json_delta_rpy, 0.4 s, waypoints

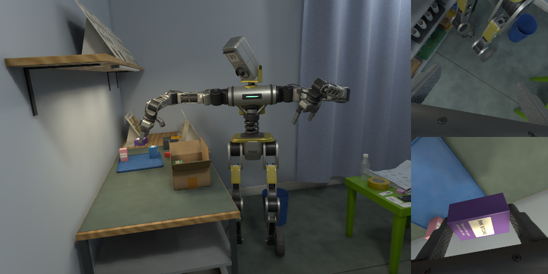R 345 -632 196, 3 -41 -91, 100 6 0, 79. L 324 254 275, -40 -31 -87, -61 79 0, 110. Base. Camera 1805 -36 556, -96 -15 -23, -14 99 -6

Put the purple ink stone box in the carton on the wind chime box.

{"right": {"position": {"x": 66.9, "y": 130.4, "z": 43.6}, "rotation": {"roll": 0.3, "pitch": 0.3, "yaw": 7.1}, "grip": 0.68}, "left": {"position": {"x": 0.1, "y": 0.3, "z": 0.0}}}
